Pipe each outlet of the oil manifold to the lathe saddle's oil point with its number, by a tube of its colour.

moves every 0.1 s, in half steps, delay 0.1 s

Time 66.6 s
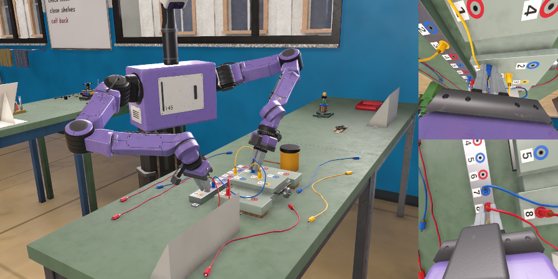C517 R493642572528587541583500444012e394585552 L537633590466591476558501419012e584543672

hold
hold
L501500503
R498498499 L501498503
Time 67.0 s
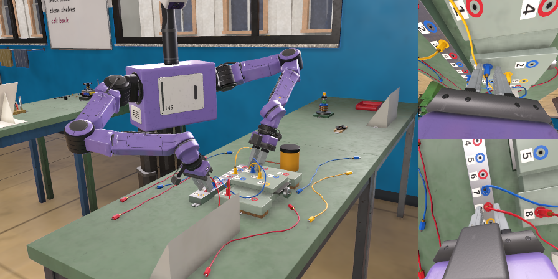C517 R493642572528587541583500444027e394585552 L537632590466591476558501419027e584543672

R496488495 L504490505
R490476489 L509476508e503498521
R484456480493500503500 L517454514504498493500e500484526
R480436472486500510500 L525432516510496488500e495468526
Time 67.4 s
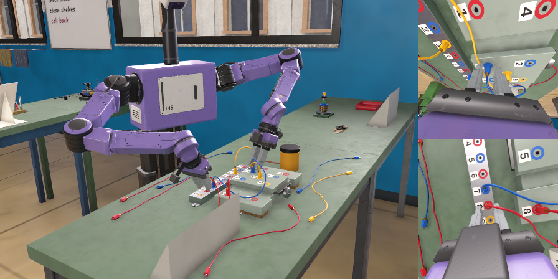C517 R492640571528587541583500444027e394584552 L538629591466591476559501419027e584543674

R478414469475500517500 L526412519519494482500
R476406467469500522500 L523402520525494476500
R466418468465500525500e513436484 L509412527530492472500
R454438468464500526500e507446490 L491432535532492469500
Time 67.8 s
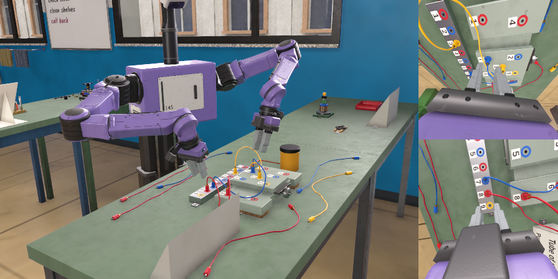C517 R488625565519595527583499444027e393575549 L542614594478596486561503421027e582534677

R440464468464500526500e491458496 L472456544532492469500
R431480467464500526500e488462500 L459472548532492469500
R424496467464500526500e476470504 L448488554531492470500
R419506466463500528500e475480505 L443498558531492470500
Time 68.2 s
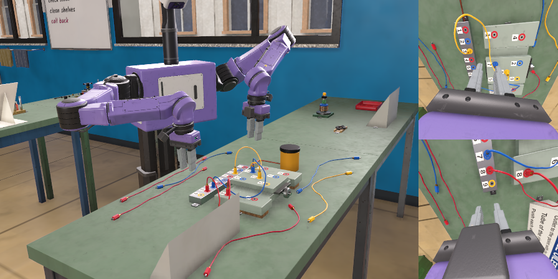C517 R477618559503600504583500444027e392566548 L537606602497600505567506426027e574520671

R414516468463500528500 L436506561531492470500
R411522468463500528500 L433512562531492470500
R409526467462500525500 L431516562531492470500e409464424
R414528470465500525500 L433518559527492473500e418482425
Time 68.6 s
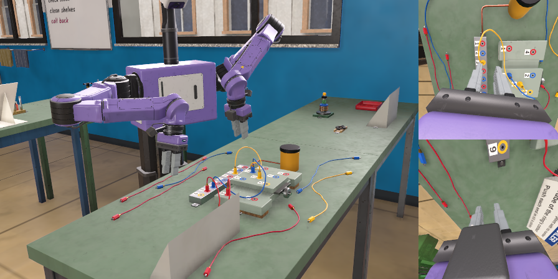C517 R462621553487597480583500444027e387563550 L526607613515596525571507430027e560509659

R441520481476500518500 L452514540519494482500e473516442
L477506521510498492500e535550465
Le576578483
Le581590489
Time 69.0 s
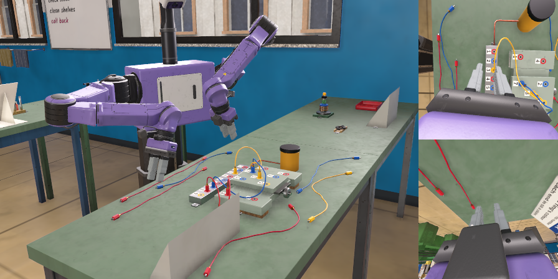C517 R452624549478592467583500444027e383563551 L517609620524590536574507433027e557514647

Le572592492
Le562594493
Le552596493
L498500499e543598492
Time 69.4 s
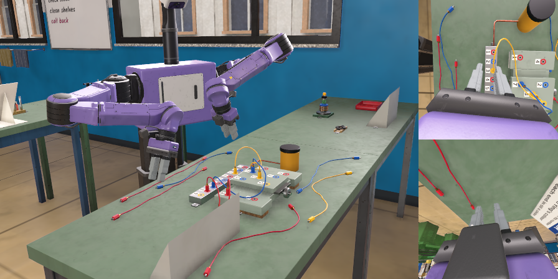C517 R452624549478592468583500444027e383563551 L518609620524590536574507433027e569531646

Le535598494
R497502498496500502521 L499504504501500498521e521588490
R469514489486500510500 L476512522510496488500e488548464
R436524477475500517500 L448522543521494478500e449510431
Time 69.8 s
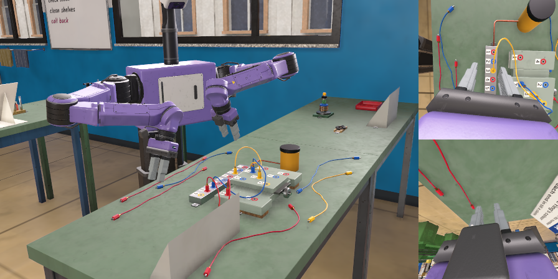C517 R452624549477591466583500444042e383563551 L518609620524590536574507433048e574544645

R413534472466500523500 L428532556529492471500e420494410
R408536469463500524500 L423538560530492469500
R413538472462500525500 L427548560531492470500
R421534475464500526500e481524511 L436556558530492472500e394528421
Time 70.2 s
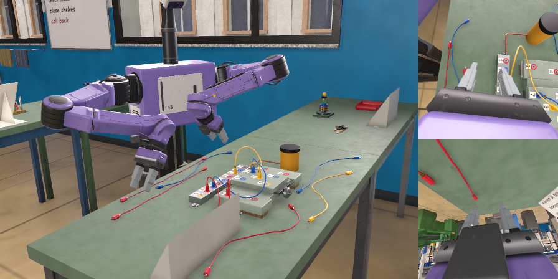C517 R437630544466579449583500444048e378565553 L505615629537577552578504438048e562545631

R429532477463500528500e490526508 L441568554530492472500e396554432
R433530478464500526500 L445580548527492473500e405576445
R441526481469500522500e502518501 L450588539524492478500e418592461
R452522485477500516500e497514505 L460586531518494483500e434590473
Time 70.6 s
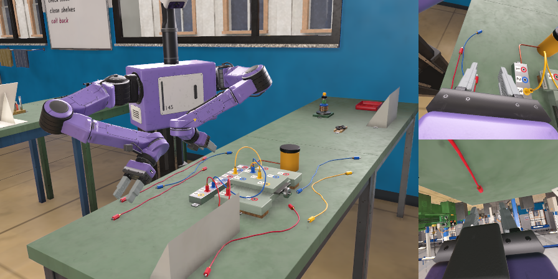C517 R423637539454556431583500444048e376570555 L493630640547555569582501443048e539558616

R472512491486500510500 L477558521511496490500e463564490
R488504497 L491528511e485528497
hold
hold
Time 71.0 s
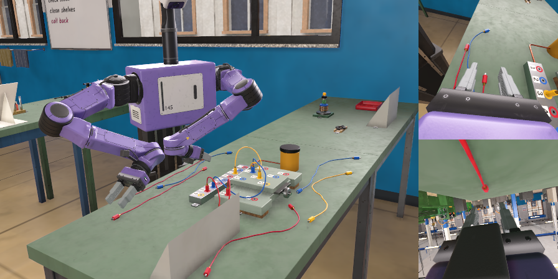C517 R419638538452550428583500444048e375571556 L490638642548549572583500444048e534566614

L500500500
hold
hold
hold
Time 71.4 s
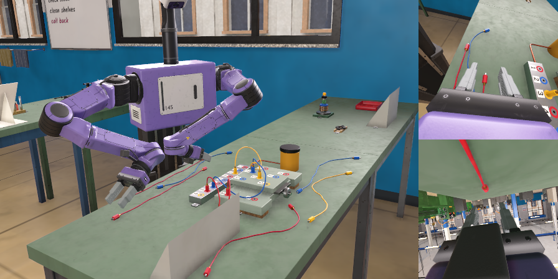C517 R419638538451550428583500444048e375571556 L490638642548550572583500445048e534566614

L500502500
hold
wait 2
R503518499500498500478 L499518502500500500478
R504536501 L497536501
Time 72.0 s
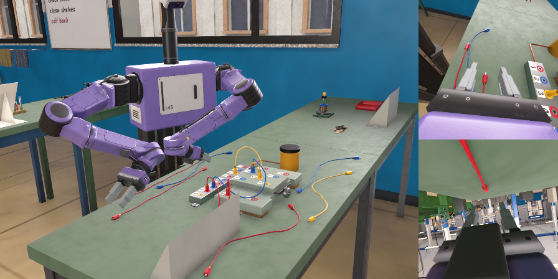C517 R419638537451550428583500444048e375571556 L490638642548550572583500445048e534566614

R504546501 L497546501
R503540499 L500540500e495534504
R502530501501500498500 L500530500e499528504
R499522502 L502524501
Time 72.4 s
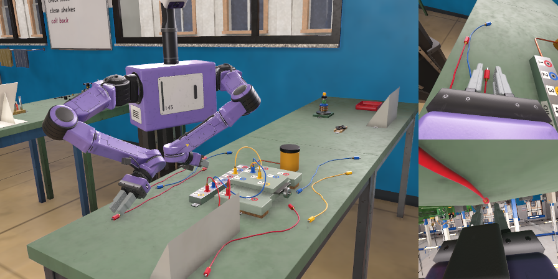C517 R420646537452550428583500445026e378574555 L489645642548550572583500445026e532571614

R501516503 L500516500
R500510500 L500512500
R500506500500500500500
hold
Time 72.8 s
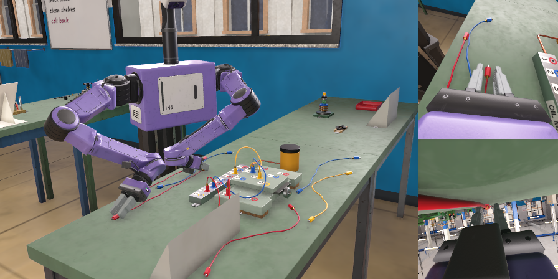C517 R420648537452550428583500445026e380575554 L490648642548550572583500445026e532574615

hold
R502500504
R502498504
R502498504
hold
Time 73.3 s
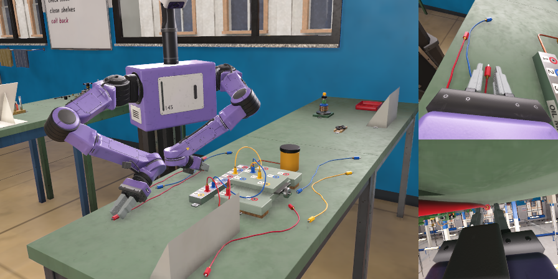C517 R420649538452550428583500445026e380575554 L490649642548550572583500445026e532574615

hold
hold
R500500500500500500474 L500500500500500500474
hold
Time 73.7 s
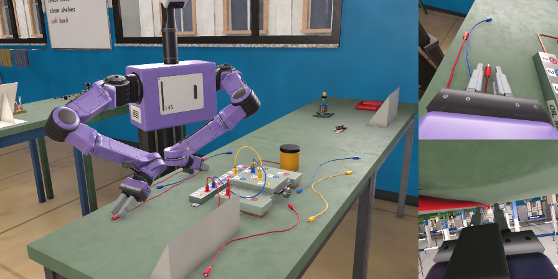C517 R420648538452550428583500445013e380575554 L490649642548550572583500445020e532574615

hold
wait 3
R500492500502500497500 L500492500496500502500
R500484500504502493500 L500482500492500505500
R500470500509504489500 L502470501487500508500
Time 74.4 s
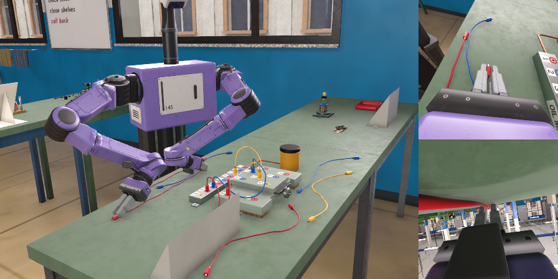C517 R420648538452551428583500445012e380575554 L490648642548550572583500444012e532574615

R503462502513506484500 L503460502483500511500e539468506
R518456512516506482500 L511440498480500513500e554454512
R540454523519508479500 L520424491477500516500
R561452535520508477500 L530420484476500518500
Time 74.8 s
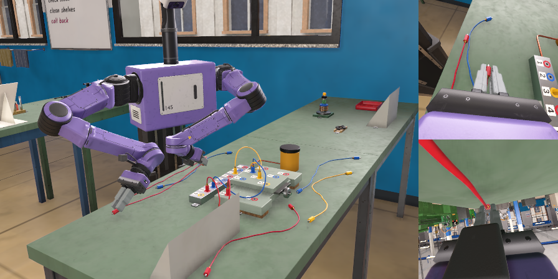C517 R421642539455560434581497442012e374570556 L490641642544560566583500444012e539568616

R576450545520508477500 L539428480476500518500
R585452556520508477500e549480472 L544438476476500515500e578448546
R591452562520508477500e561478468 L548446474476500515500
R595452567521510475500e573472469 L552454472476500515500
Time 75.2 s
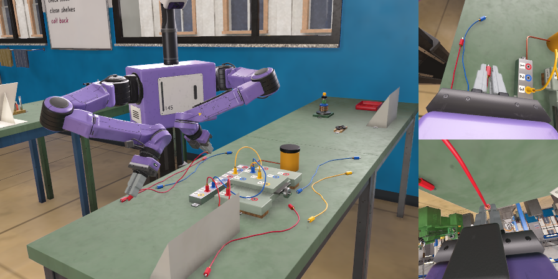C517 R433633546462574444578493438012e378566553 L496628639537575555583500445012e553556623

R599452572521508475500e580464469 L553460470475500517500
R600452577521508475500e585466472 L555464471475500517500
R601454580521508475500e587470480 L556468470475500517500
R601458583523508476500e585474484 L557470468475500517500
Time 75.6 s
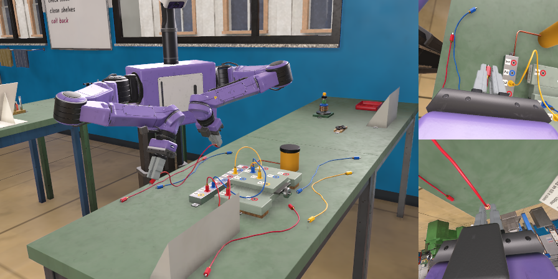C517 R451624559471585456573490433012e392560548 L506620633528586542583500445012e568551635

R601464583523508476500e586482489 L557474468475500517500
R602470586521508475500e585490494 L559476469476502515500
R602474586521510475500e585498498 L557478471476502515500
R603480587521508475500e589508503 L557480471475500517500
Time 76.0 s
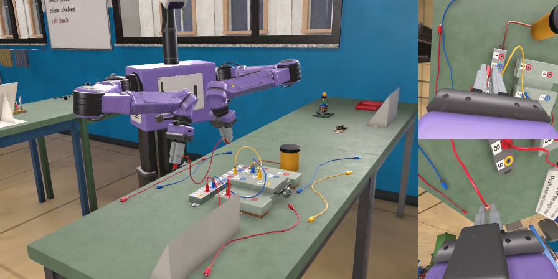C517 R468617575482593469568489428012e409556546 L516615628518595527583500445012e580552653

R603484587521508475500e584514507 L556480470475500517500
R603488587522508474500e582524510 L556484470475500517500
R601492587522508474500e578528515 L555486471475500517500
R600490584522508474500 L555484471475500517500
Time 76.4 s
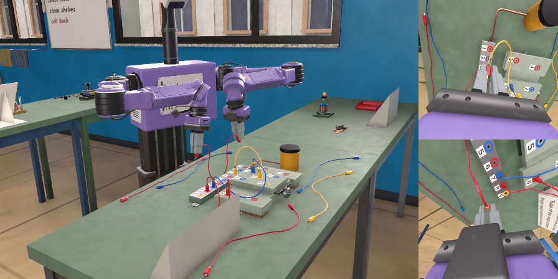C517 R487614591495598482563489423012e425558547 L527611622508599512583500444012e586557671

R597498585521508475500e571538523 L554492476475500517500
R598500583521510475500e567544525 L552494479475500517500
R597506582522510474500e562550529 L551498481475500517500
R594512578520510473500e556554532 L549504480475500517500
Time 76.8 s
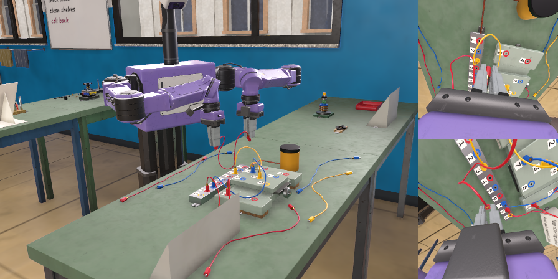C517 R504613607509600495557491418012e438563552 L537609618497600496583500444012e587560688

R589520575520508473500e547562533 L546512480475500517500
R582530568522508474500e537568534 L543526482474500519500
R575544564522508474500e524576533 L539538485472500517500
R565564554519508474500e508590532 L534560489473500516500
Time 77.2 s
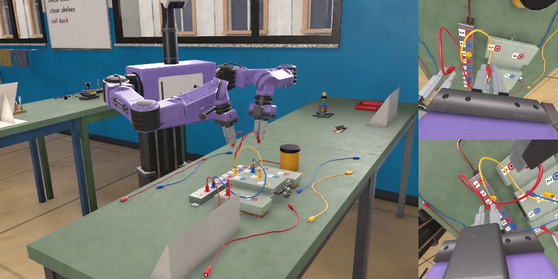C517 R520616621524597507551494414012e448572558 L546611614486597480583500444012e585562703

R553580544519508474500e490596529 L528576490475500517500
R531584525518508476500e468590520 L516580494477500516500
R513576509516508479500e455576511 L507570497480500513500
R502558501512506486500e458556506 L498554499486500507500
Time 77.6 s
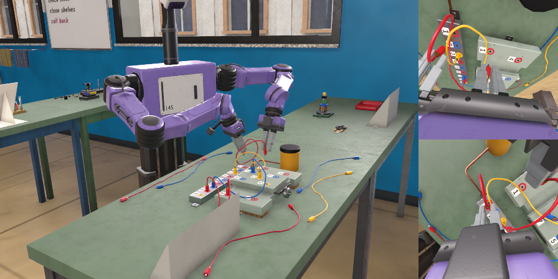C517 R530628630538591518546498411012e448588563 L551624612476590465583500444012e581562713

R498542499507502490500 L497538501491500506500
R498524499 L499522502
hold
hold
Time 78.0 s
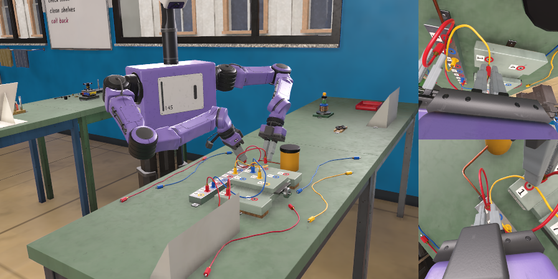C517 R530637630545587522545500410012e442596564 L551632612472587458583500444012e580563715

hold
hold
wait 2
R497496505502512501500 L498494499500498500500
R492490509502522501500 L498486496
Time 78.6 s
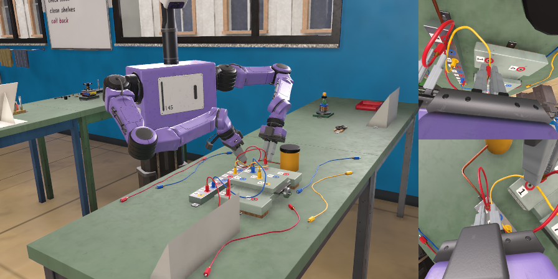C517 R530637630545587522545499410012e441596564 L551632613472587458583500444012e580563715

R487486516500534500500e511504509 L501480496
R486484517500540500500e515508514 L503478495
R485486519500544500500 L509482494
R485490516500546500500 L515490491
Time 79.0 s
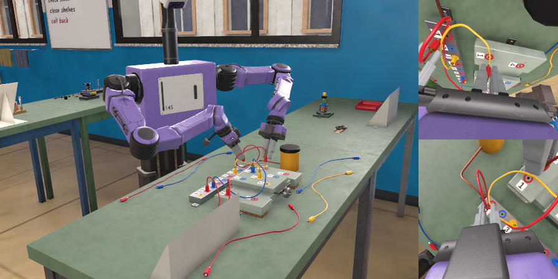C517 R528635632548587514527500404012e443596565 L551629612472587458583500445012e580562715

R486496510500546500500e521508519 L518500488
R485502505500544500500e517512521 L515508488
R488506500500540500500e513514520 L510514492
R489508498500532500500 L505518496
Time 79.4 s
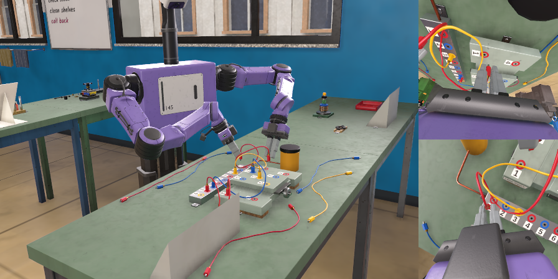C517 R526634634550587500499500400012e447598568 L554628610472587458583500445012e581563714

R494508498500520500500
hold
hold
hold
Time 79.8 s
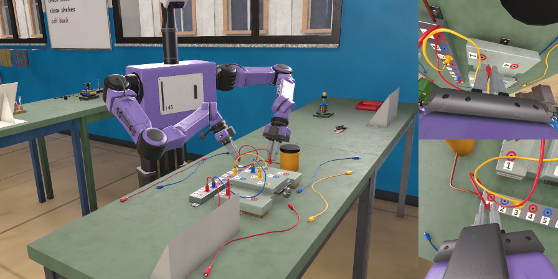C517 R524635634549587492484500401012e448599571 L555631609472586458583500445012e581563713

R499508502 L496512502497500493500
R501518503 L494520506493500488500
R503522502 L486524510488500482500
R508518498 L481518514484502477500
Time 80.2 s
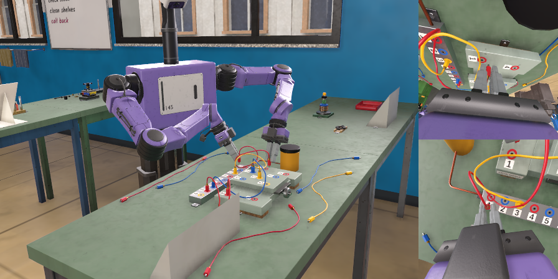C517 R525638634549587492484500401012e448600571 L554634610477587455583493445012e580563715

R513512492 L475510517483502475500
R518506488 L474504519484500477500
R524502482e502500501 L475500517490500486500
R526500481e503500502 L481500511
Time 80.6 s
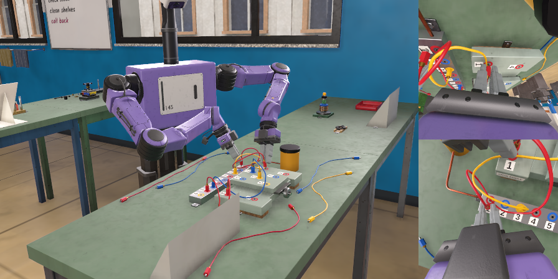C517 R527639632549587492484500401012e448599571 L550635613489584448581477446012e579562718

R530500479e504498501 L496500502500500500500
R530498479e507494500 L509500494502500504500
R525498483 L514500490508500510500
R517500489 L510502492512500518500
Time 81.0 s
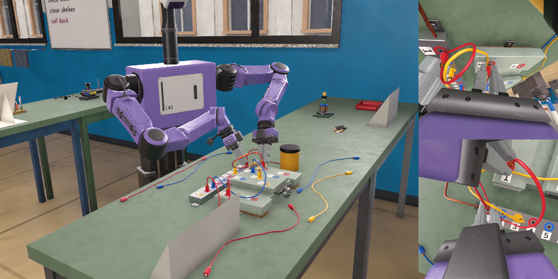C517 R533639629549587492484500401012e449599571 L550635613488584447581477446012e578562719

R499500502 L508502495516500523500
R485500509 L508504495516500523500
R477498514 L505506496514500519500
R480498513 L502506497510500514500
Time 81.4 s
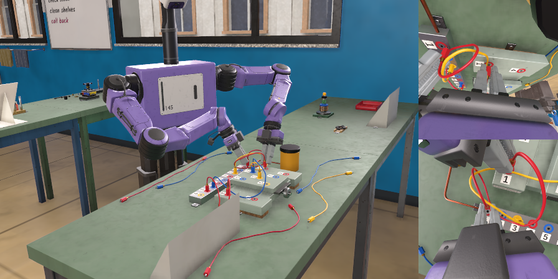C517 R532639629549587492484500401012e449599571 L551635612476587456583494444012e580563716

R487498508 L501506498505500508500
hold
hold
hold
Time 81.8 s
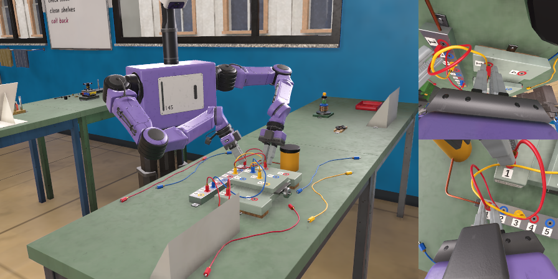C517 R530639631549587492484500401012e449599571 L551635612472586458583500444012e580564714

hold
R501502498500498500500 L500498500
L499494502
L492492509
L484494521
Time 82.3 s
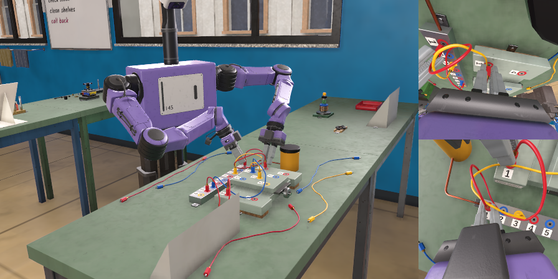C517 R530639630549587493485500401012e449599571 L551635612472587459583500444012e580564714

L474496533500500500500
L470498538
L471498534
R501502498 L477500524
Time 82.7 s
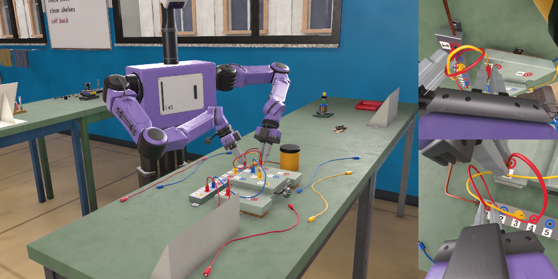C517 R530639630549587493485500401012e449599571 L547634618473587458583499444012e578562718

R501506498 L495502504
R500508500 L514502483
R498510499e497508505 L529500466
R498514499e496510507 L533498460
